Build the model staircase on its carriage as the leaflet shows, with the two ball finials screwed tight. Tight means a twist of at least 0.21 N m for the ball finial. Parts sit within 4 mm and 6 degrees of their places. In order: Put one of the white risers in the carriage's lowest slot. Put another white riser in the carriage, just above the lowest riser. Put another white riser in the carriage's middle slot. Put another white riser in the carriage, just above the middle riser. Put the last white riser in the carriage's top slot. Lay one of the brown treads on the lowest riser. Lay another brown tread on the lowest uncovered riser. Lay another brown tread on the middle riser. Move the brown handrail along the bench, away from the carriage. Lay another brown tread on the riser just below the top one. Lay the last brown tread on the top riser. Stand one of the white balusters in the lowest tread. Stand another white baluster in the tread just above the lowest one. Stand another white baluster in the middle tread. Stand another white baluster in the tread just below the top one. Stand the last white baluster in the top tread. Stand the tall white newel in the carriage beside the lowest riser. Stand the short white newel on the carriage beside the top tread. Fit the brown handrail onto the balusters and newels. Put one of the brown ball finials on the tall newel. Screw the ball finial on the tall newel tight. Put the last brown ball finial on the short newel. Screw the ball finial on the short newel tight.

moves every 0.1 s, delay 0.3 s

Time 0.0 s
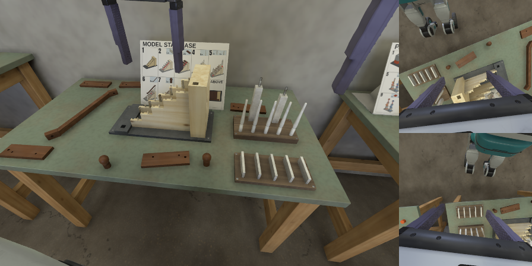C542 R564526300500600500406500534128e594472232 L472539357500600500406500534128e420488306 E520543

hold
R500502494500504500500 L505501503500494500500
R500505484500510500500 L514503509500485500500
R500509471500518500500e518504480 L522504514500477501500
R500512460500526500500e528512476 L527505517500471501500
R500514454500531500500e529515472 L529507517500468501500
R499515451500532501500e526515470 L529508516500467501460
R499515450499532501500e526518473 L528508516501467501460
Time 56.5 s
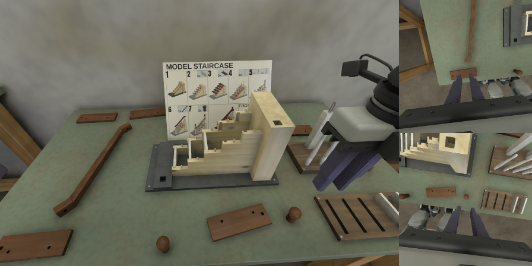C542 R568576299499600501600501506030e631519258 L399570302500600500600500508022e366528240 E495542

R562531510
R562531510500500499500
R563531510e500512483
R561530510e499510490
R551526509
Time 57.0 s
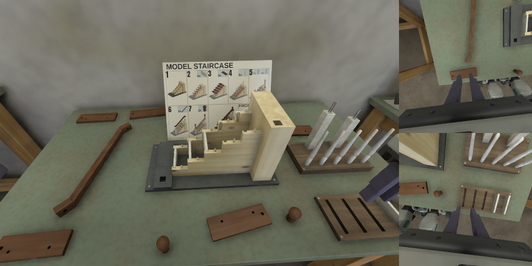C542 R601591302499600500600501506030e638535237 L399570302500600500600500508022e365528240 E495542

R540522507
R525520503
R511517502
R504510501
hold
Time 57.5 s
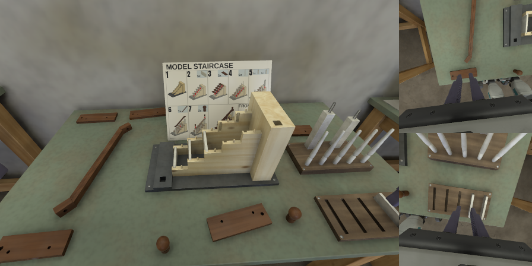C542 R629606307499600500600501506030e638539232 L399570302500600500600500508022e366528240 E495542

hold
hold
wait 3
R500506500
R500512499
R501516499
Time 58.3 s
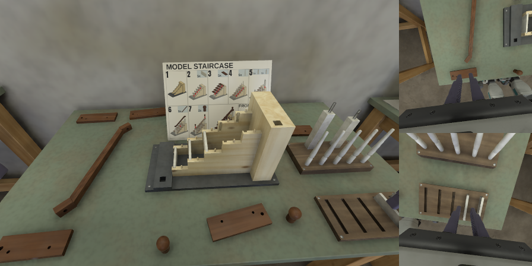C542 R632610307500600500600500506030e638539232 L399570302500600500600500508022e366528240 E495542

R501518500
R500516500
R500512500
R500507500
hold
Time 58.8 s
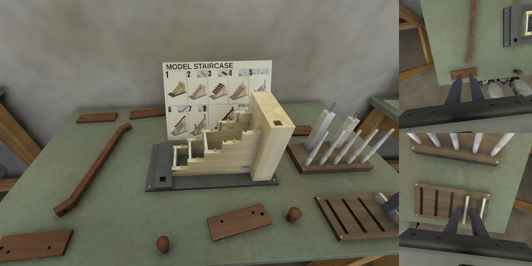C542 R633617307500600500600500505030e638538233 L399570302500600500600500508022e366528240 E495542

hold
R500499500500500500470
hold
R500500500
hold
hold
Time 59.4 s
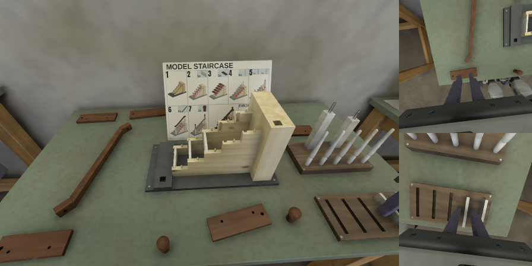C542 R633620307500600500600500506030e638538233 L399570302500600500600500508022e366528240 E495542

hold
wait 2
R499492500
R495483500
R481478500500500500500
R467476499
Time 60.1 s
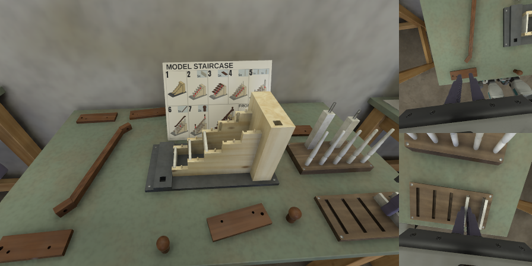C542 R633620307500600500600500506007e638538233 L399570302500600500600500508022e366528240 E495542

R454474499
R445473498
R442472498
R442472498
R442472498
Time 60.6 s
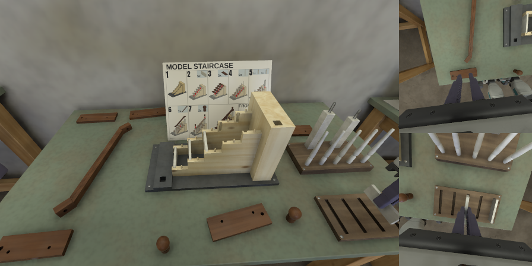C542 R616607307500600501600500505007e638537234 L399570302500600500600500508022e365528240 E495542

R442471499
R442471499e488474539
R442472499e484468540
R442472499e478466541
R441472500
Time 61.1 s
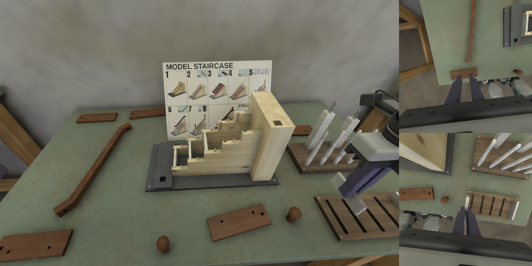C542 R584591306501600500600499506007e636530249 L399570302500600500600500508022e366528240 E495542

R442472505
R442474512
R445477523
R449481533e453477535
R457487544e454484530
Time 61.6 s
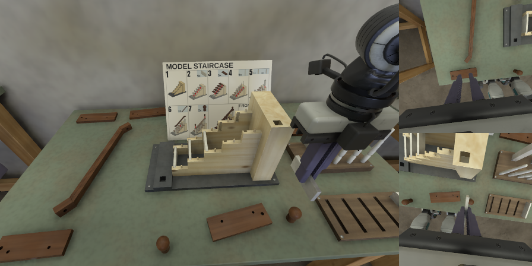C542 R553576307501600500600499506007e622512272 L399570302500600500600500508022e366528240 E495542

R464491552
R470495558
R474498560
R479501555
R483504546
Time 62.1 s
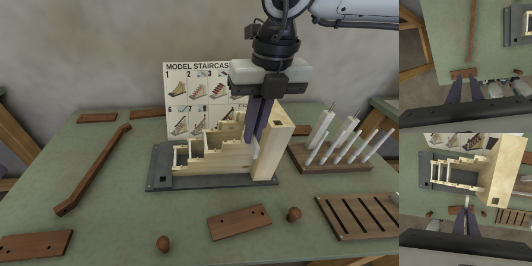C542 R528567328500600499600500506007e596502291 L399570302500600500600500508022e366528240 E495542

R490510532
R495516519
R499519510502500500500
R501520505
R501520502
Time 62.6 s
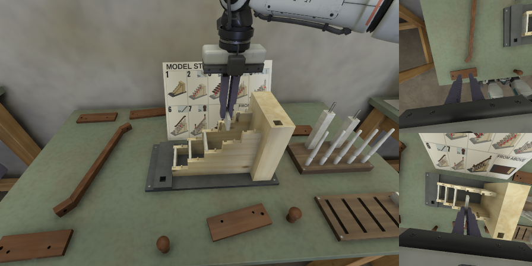C542 R518570351500600499600500506007e575506301 L399570302500600500600500508022e366528240 E495542

R501517501
R500510500
R500503500
hold
hold
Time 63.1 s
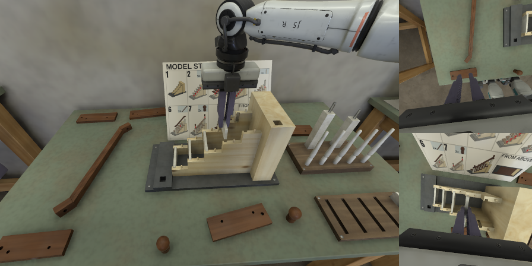C542 R518580353500600501600500505007e575511303 L399570302500600500600500508022e366528240 E495542

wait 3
R501503500
R501506501
R501505501
R501503501
R500501500
R499501500
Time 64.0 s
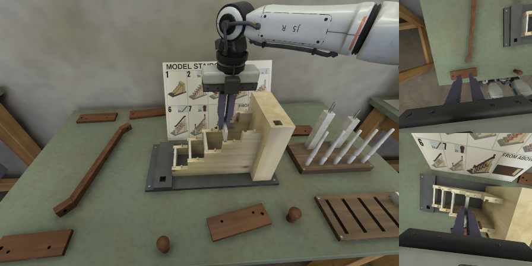C542 R518582353500600501600500506007e575512303 L399570302500600500600500508022e366528240 E495542

R499501499
hold
R501501499
hold
R501502500
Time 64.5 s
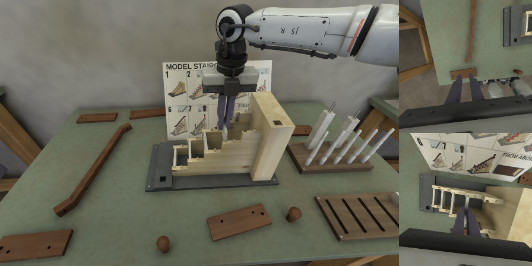C542 R518582353500600501600500505007e575512303 L399570302500600500600500508022e366528240 E495542

R500502501
hold
hold
R500500500
hold
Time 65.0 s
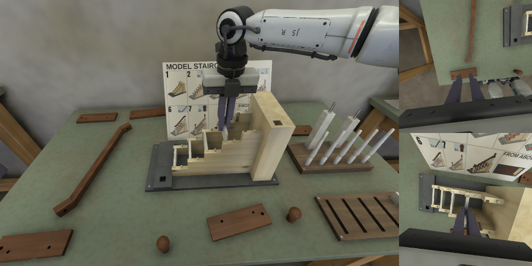C542 R519583353500600501600500505007e575512303 L399570302500600500600500508022e366528240 E495542

R500501500
R500504500
R500509500
R500513500
R500514500
R500513500
R500510500
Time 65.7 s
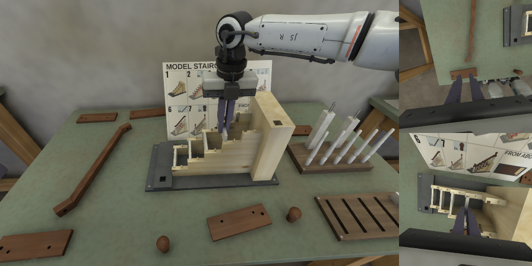C542 R519586353500600501600500506007e575513304 L399570302500600500600500508022e366528240 E495542

R500506500
R500503500500500500515
hold
hold
hold
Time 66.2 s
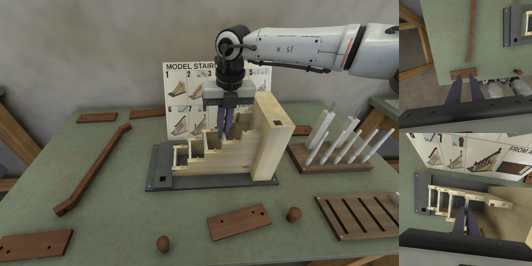C542 R519591353500600501600500505007e576516304 L399570302500600500600500508022e366528240 E495542

hold
hold
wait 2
R500489500
R500477500e498486497
R501467500
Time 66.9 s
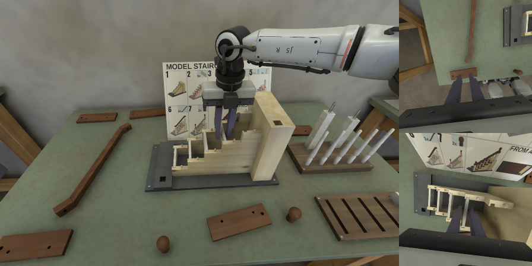C542 R519591353500600501600500506022e575516304 L399570302500600500600500508022e366528240 E495542

R504461498500500500508
R513458495
R525458492
R536460487
R544462484
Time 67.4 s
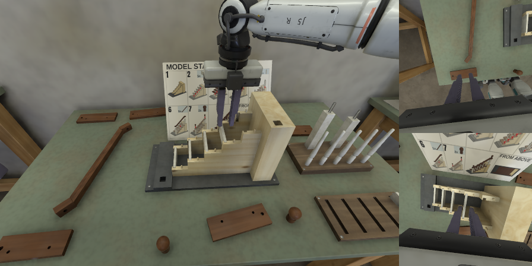C542 R520576353500600501600500505022e576510302 L399570302500600500600500508022e366528240 E495542

R550465482
R552469481
R555479480
R558490479e541503471
R559504479e541510470
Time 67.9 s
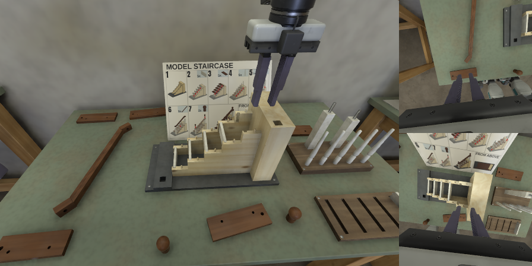C542 R543555345499600501600501505030e593501293 L399570302500600500600500508022e366528240 E495542

R557517480e540518470
R554527481
R551533482
R550536482
R550536482
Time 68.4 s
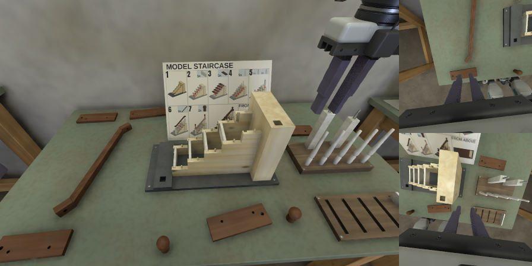C542 R574556333499600501600501505030e616505276 L399570302500600500600500508022e366528240 E495542

R550536482
R550536483
R550536483
R549535482
R549535482
